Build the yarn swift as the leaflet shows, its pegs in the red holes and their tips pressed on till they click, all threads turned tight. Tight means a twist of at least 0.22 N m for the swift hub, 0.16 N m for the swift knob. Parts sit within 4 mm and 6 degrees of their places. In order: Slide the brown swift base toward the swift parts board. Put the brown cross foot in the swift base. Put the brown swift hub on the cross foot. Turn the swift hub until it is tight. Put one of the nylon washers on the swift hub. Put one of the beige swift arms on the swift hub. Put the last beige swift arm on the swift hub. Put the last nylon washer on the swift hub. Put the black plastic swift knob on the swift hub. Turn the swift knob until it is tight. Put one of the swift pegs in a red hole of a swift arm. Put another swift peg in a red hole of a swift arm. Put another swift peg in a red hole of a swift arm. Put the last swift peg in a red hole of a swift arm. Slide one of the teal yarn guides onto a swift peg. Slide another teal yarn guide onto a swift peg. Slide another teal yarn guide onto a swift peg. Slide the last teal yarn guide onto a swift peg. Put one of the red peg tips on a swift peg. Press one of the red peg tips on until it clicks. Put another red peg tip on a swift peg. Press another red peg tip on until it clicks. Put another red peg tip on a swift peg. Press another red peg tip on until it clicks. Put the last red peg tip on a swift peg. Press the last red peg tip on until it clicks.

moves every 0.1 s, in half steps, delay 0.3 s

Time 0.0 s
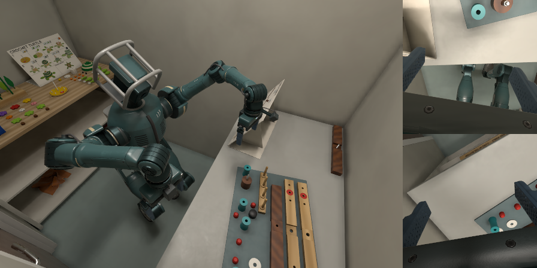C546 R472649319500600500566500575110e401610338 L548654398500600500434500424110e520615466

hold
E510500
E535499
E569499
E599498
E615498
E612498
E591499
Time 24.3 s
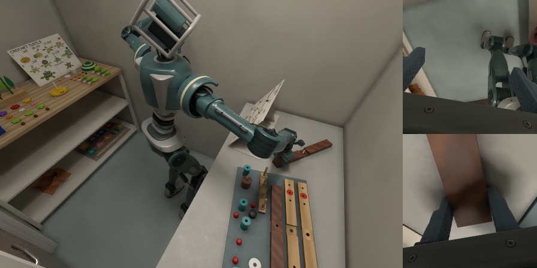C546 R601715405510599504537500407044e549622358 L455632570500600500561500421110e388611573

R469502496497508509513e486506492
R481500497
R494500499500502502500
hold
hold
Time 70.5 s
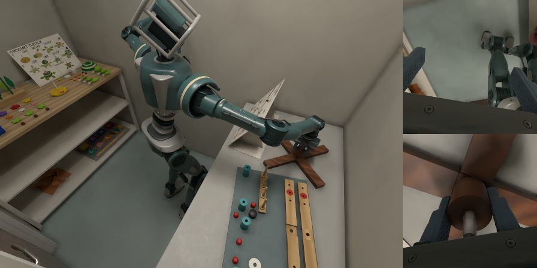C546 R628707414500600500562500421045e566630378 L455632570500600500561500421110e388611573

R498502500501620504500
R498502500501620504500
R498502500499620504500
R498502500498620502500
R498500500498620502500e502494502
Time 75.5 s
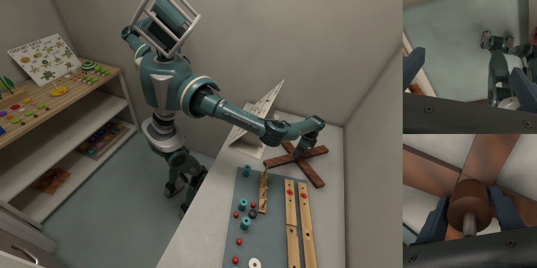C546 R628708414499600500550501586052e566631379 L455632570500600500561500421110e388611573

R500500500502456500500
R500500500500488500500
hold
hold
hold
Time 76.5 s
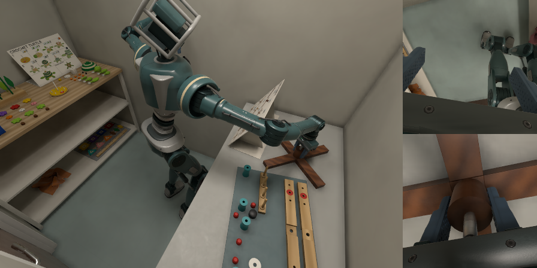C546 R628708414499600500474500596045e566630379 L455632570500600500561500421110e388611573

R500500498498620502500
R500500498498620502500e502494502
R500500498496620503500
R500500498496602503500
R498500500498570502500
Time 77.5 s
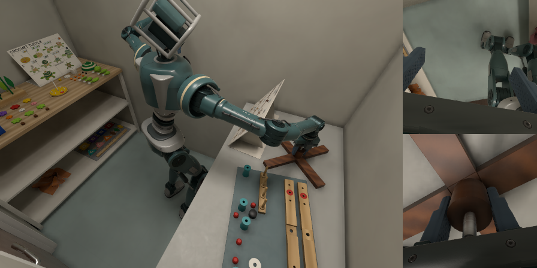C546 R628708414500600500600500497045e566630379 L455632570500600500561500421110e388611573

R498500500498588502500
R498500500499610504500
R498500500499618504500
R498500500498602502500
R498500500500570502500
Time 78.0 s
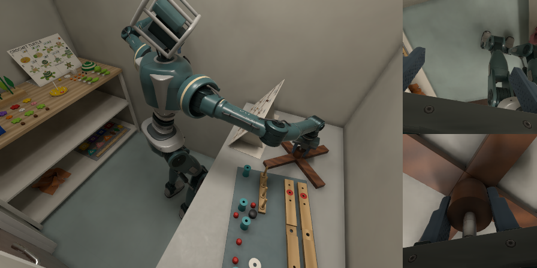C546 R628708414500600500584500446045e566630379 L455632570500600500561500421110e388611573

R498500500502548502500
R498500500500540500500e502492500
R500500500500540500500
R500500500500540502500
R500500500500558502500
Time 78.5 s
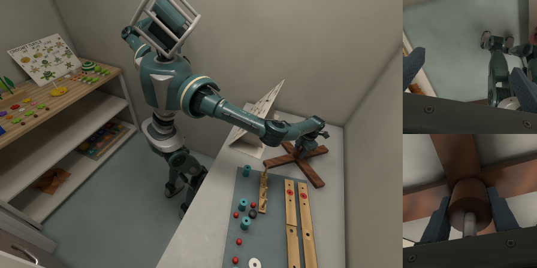C546 R628708414499600500520501402045e566631379 L455632570500600500561500421110e388611573

R500500500498588500500
R500500500498592500500
R500500500500568502500
R500500500500548502500
R500500500498542500500
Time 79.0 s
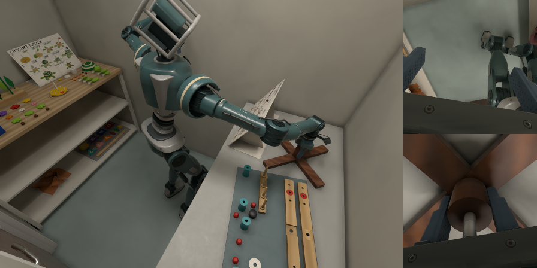C546 R628708414499600500466500406045e566630379 L455632570500600500561500421110e388611573

R500500500498540500500
R500500500498538502500
R500500500498556502500
R500500500498588502500
R500500500498612502500
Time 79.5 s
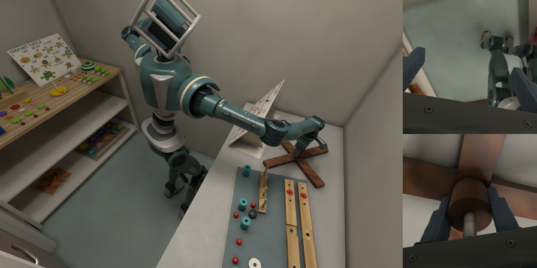C546 R628708414499600501425500434045e566630379 L455632570500600500561500421110e388611573

R500500500499618504500
R500500500499620504500
R498500500497620505500e505494507
R498500502499594504500
R500500502501544504500
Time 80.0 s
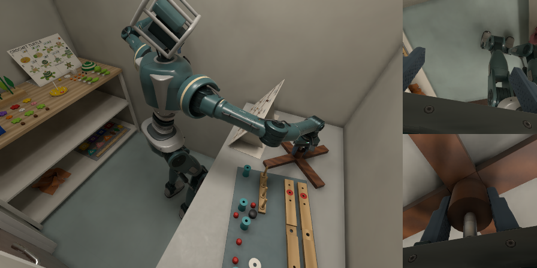C546 R628708414500600501401500510045e566631378 L455632570500600500561500421110e388611573

R500500502500512502500
hold
hold
hold
R500500500502500502510
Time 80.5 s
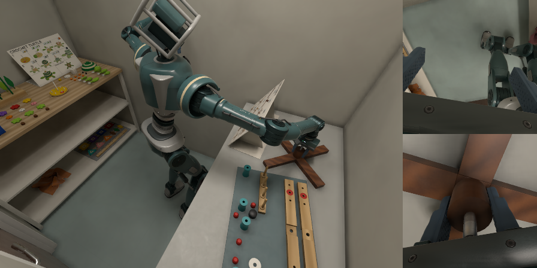C546 R628708414499600500427500569045e566630379 L455632570500600500561500421110e388611573

R500500500502500502508
hold
hold
R498500500500474500500
R498500500500430500500
R500500500502400500500
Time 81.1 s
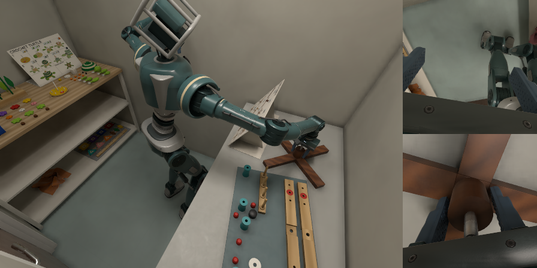C546 R628708415499600501427499569052e566630379 L455632570500600500561500421110e388611573

R500500500502390498500
R500500498502388498500
R500500498502388498500
R500500500502388498500
R500500500502388498500
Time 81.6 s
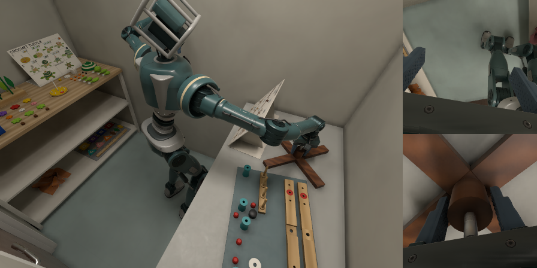C546 R628708415499600501401499511052e566630379 L455632570500600500561500421110e388611573

R500500498502388500500
R500500498500388500500
R500500500502388498500e502492500
R500500502502388498500
R500500500502388498500
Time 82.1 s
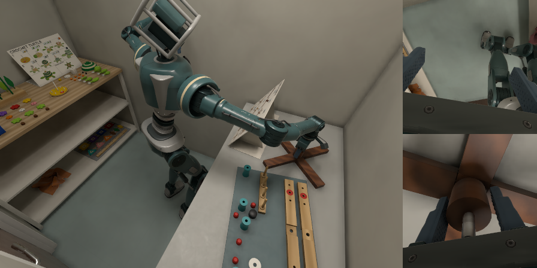C546 R627708414498600501450500414052e566631379 L455632570500600500561500421110e388611573

R500500500502388500500
R502500498502388500500
R500500500502388498500
R500500500502388498500
R500500500502388500500
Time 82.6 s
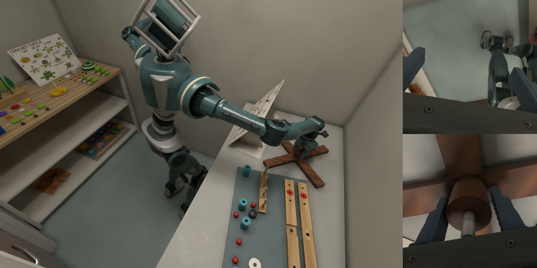C546 R628708414499600500540501409052e566630379 L455632570500600500561500421110e388611573

R500500500502412500485
R500500500502458500500
R502500500500490500500
hold
R500500500500524500500
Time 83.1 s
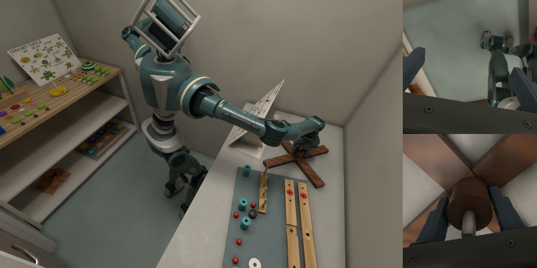C546 R628708414498600501599502483047e566631379 L455632570500600500561500421110e388611573

R500500500500568500500
R500502500498598502500
R500502500498608502500
R500502500498608502500e503494504
R500502500499608504500
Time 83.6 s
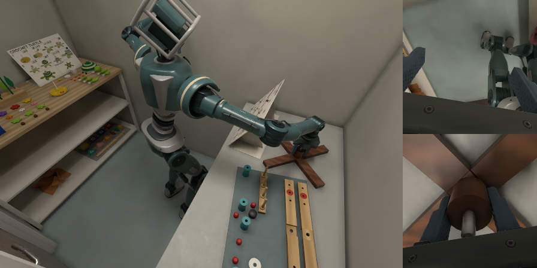C546 R628708414499600501594501465045e566631378 L455632570500600500561500421110e388611573

R500504500499608504500
R500504500498608502500
R500504500498610502500
R500504498498610502500
R500504500498610502500
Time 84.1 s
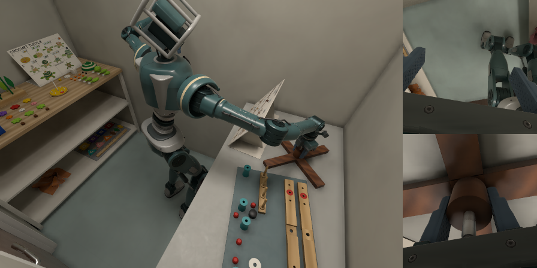C546 R628708414499600501521501402045e566630379 L455632570500600500561500421110e388611573

R500506498498608502500
R500506498499592504500
R498506498499564504500
R498506498498546502500
R498508498498538502500
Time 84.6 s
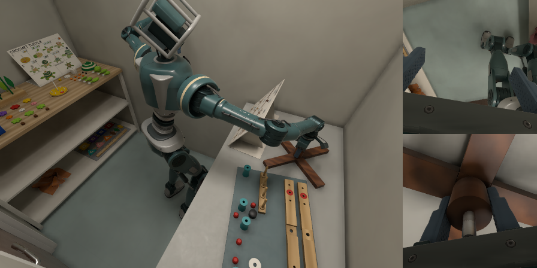C546 R628708415500600501422500437045e566631379 L455632570500600500561500421110e388611573

R498508498498530502500
hold
hold
hold
R500502500500500500500
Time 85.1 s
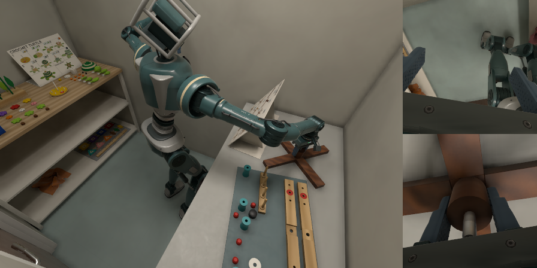C546 R628708415500600501405500468045e566631379 L455632570500600500561500421110e388611573

hold
hold
hold
R500502500500500500514
hold
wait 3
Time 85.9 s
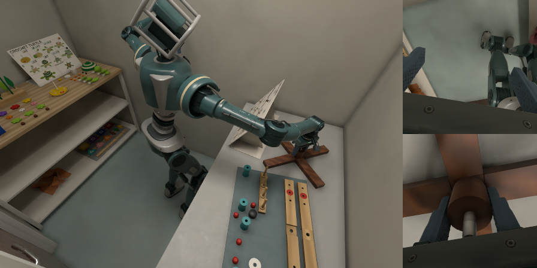C546 R628708415500600501405500469050e566631379 L455632570500600500561500421110e388611573

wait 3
R502498500500502502500
R502498500498504502500
hold
hold
R498476498
R497450496
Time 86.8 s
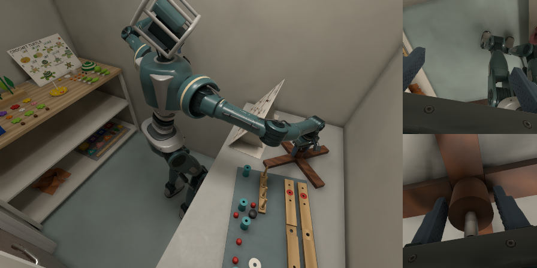C546 R628708415499600501404499471059e566631379 L455632570500600500561500421110e388611573

R499436496
R497436496
R494450477500506500500
R487468453500512500500
R480480422500518502500
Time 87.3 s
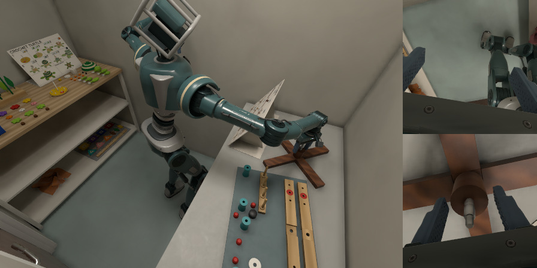C546 R628698414499600500404499471059e565627376 L455632570500600500561500421110e388611573

R472486399500524502500
R467490388500528500500
R465494386500528500500
R461498387500528500500
R459500387500530500500
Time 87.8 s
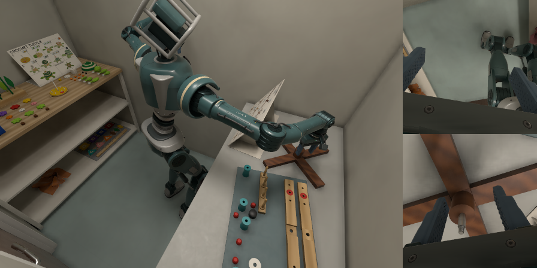C546 R623690398499600500401499484059e557623366 L455632570500600500561500421110e388611573

R455502388500530500500
R454502391500530500500e443478464
R450504393500530500500e443484468
R446506394500530502500
R441506397500528502500
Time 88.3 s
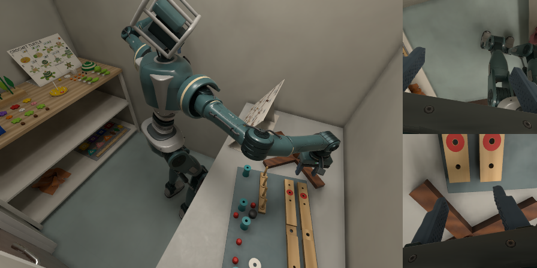C546 R613689367500600500401500511059e541616352 L455632570500600500561500421110e388611573

R435506400500528500500
R432508405500530500500e442490480
R428510405500530500500
R427512410500530500500
R423512412498528500500
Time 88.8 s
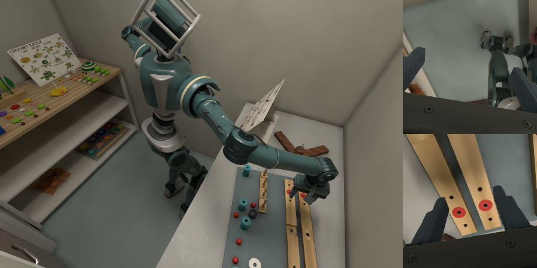C546 R597690339500600501408499538059e526611345 L455632570500600500561500421110e388611573

R418512415498528500500e451500489
R416514416500528500500e453506490
R414518418500528502500e454512494
R413520422500528502500
R415524426500528500500
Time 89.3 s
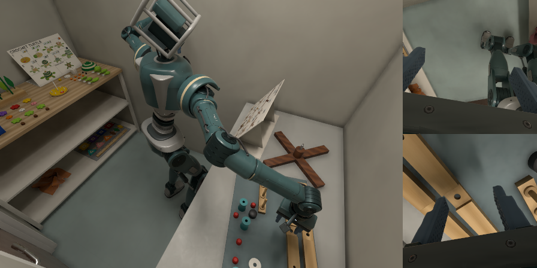C546 R576693314500600500422500562059e512609341 L455632570500600500561500421110e388611573

R423528433498526500500
R442532452498518500500
R464530468500512500500
R483518485
hold
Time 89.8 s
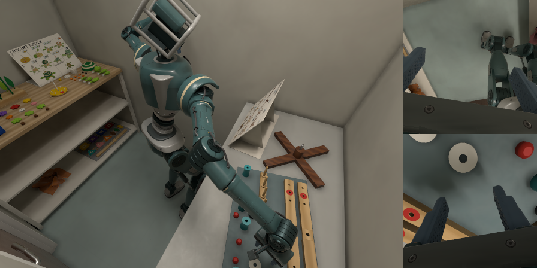C546 R553699293500600500441500580059e502614339 L455632570500600500561500421110e388611573

R500500500
hold
R500504500
R500526498
R500548498
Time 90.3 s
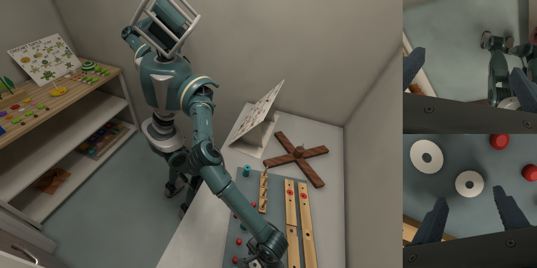C546 R548703289500600500445500583059e501617339 L455632570500600500561500421110e388611573

R500552498
R500540500
R500522500
hold
hold
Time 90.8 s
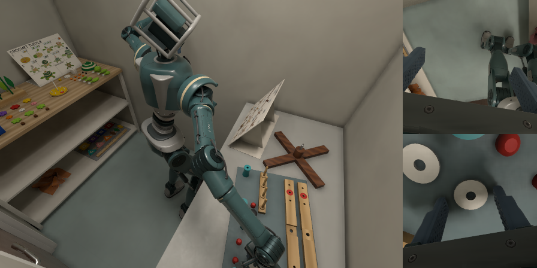C546 R547712288500600500445500583059e504623339 L455632570500600500561500421110e388611573

R498504500500500502475
hold
hold
hold
hold
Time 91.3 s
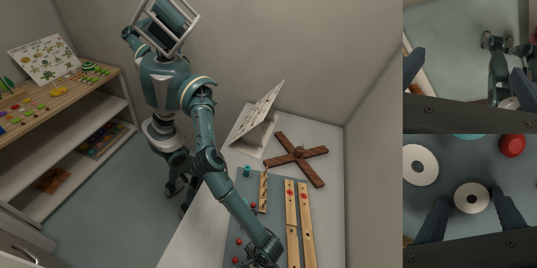C546 R548714288500600499445501583051e504624339 L455632570500600500561500421110e388611573

hold
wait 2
R501486508502498500500e489494498
R511468514502496500500
R530456529500490500500
R549454548500482500500
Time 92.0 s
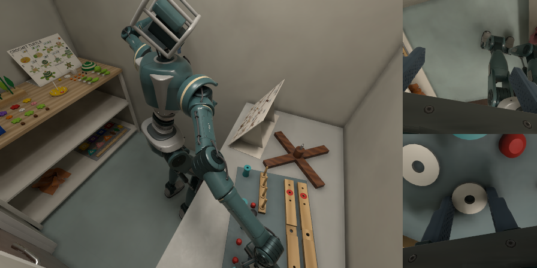C546 R548713289500600500444501583043e503624339 L455632570500600500561500421110e388611573

R566454563500476502500
R574456572500474502500e519466505
R575458576500472500500
R575460578502472498500
R575462580502470500500
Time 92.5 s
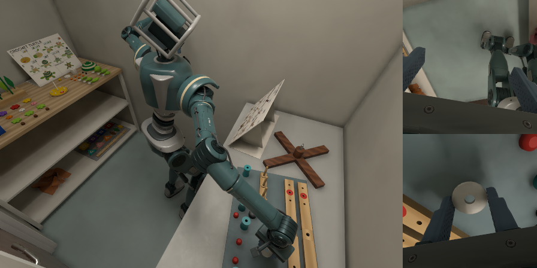C546 R560702300499600499433500574043e505614340 L455632570500600500561500421110e388611573

R574464580500470500500e534490506
R570468583500472500500e534498506
R568468585500472500500e536502508
R567468587500470500500
R563470590500470500500
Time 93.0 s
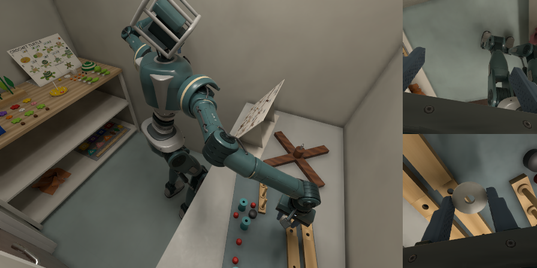C546 R580691322500600499415500553043e513609341 L455632570500600500561500421110e388611573

R560472593500470500500
R558474593500470500500
R554474596500470498500
R550476599500470498500e550522519
R545478602500470500500e553528523
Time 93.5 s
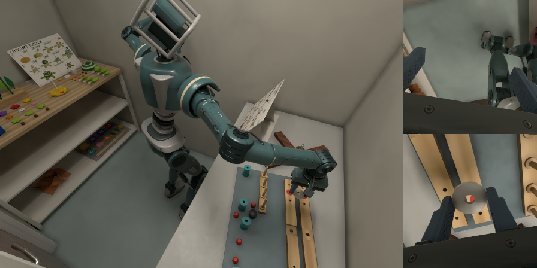C546 R600683350499600499403500525043e527610345 L455632570500600500561500421110e388611573

R543478604500470500500
R542482606500470500500
R538486607500470500500
R534488608500470500500
R532492608500470500500
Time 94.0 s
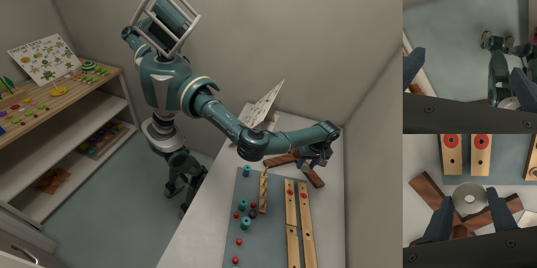C546 R611677375500600499400500499043e539615350 L455632570500600500561500421110e388611573

R530498610502470498500
R528506611502470498500
R525520603500472500500
R523532591500476500500
R515542560500484500500
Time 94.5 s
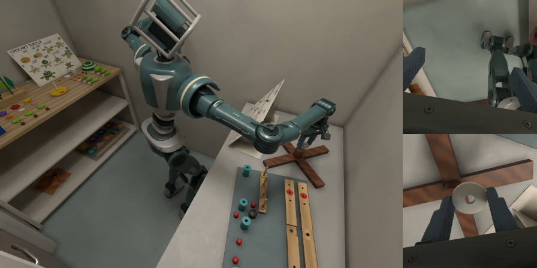C546 R621676408500600499405500468043e558623366 L455632570500600500561500421110e388611573

R508542531
R502526510500498498500
hold
hold
R500500500
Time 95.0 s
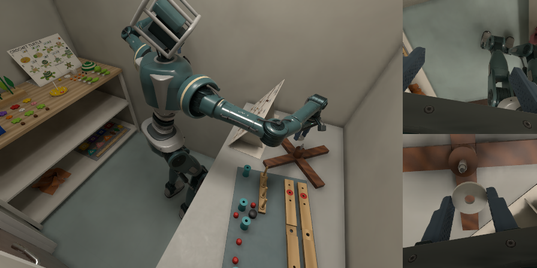C546 R624685422500600499410499457043e565628376 L455632570500600500561500421110e388611573

R502502498
R509502482
R517502469
R518506464
R515510471
R509510484
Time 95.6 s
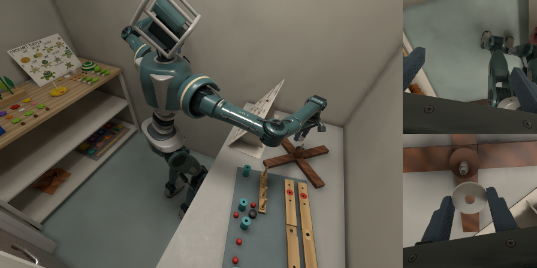C546 R625686421500600499410500456043e565628376 L455632570500600500561500421110e388611573

R505508495
R500508500500500500500
R500510500
R500512500
R500514500
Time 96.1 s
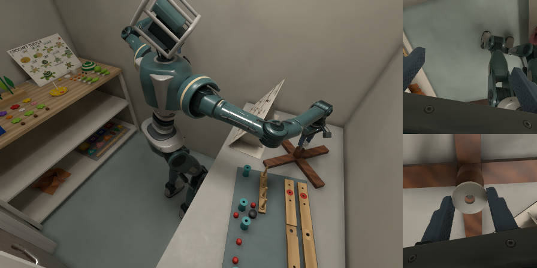C546 R628688415500600499410500456043e564628376 L455632570500600500561500421110e388611573

R500514500
R500512500
R500508500
hold
hold
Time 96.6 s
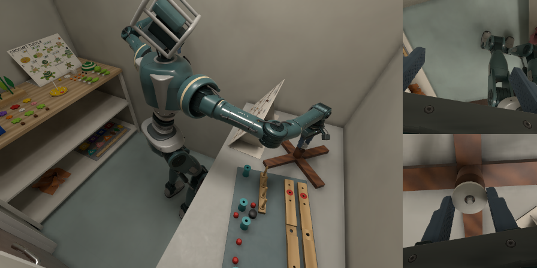C546 R628691414500600499410500456043e564629376 L455632570500600500561500421110e388611573

hold
R500514500e502496502
R500530500
R500530500
R500524500500500500514
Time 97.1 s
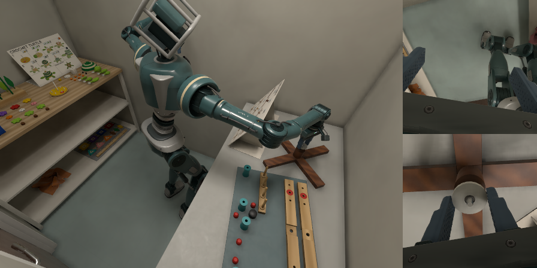C546 R628693415500600499410500456043e564630376 L455632570500600500561500421110e388611573

R500512500
R500504500
hold
hold
hold
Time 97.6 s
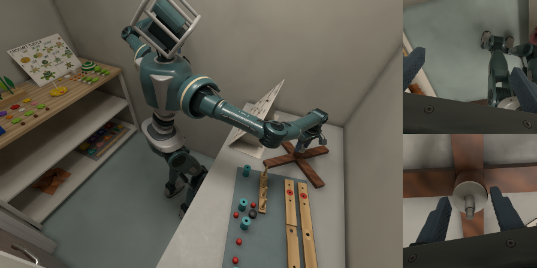C546 R628698414500600499410500456056e565630377 L455632570500600500561500421110e388611573

R500476500
R499454496
R500452480500504500500
R503462459500508500492
R504474424500514500500
R505484395502520502500
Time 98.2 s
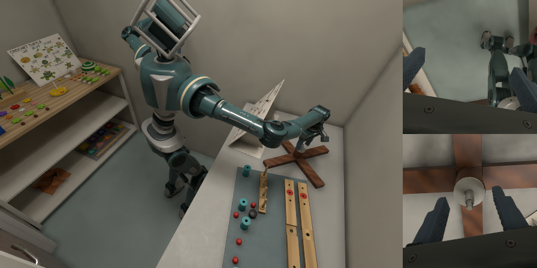C546 R628692414500600499410500457057e564629376 L455632570500600500561500421110e388611573

R501492380502524502500
R496498377500524500500
R488502378500524500500
R480506378500526500500
R466510382500526500500
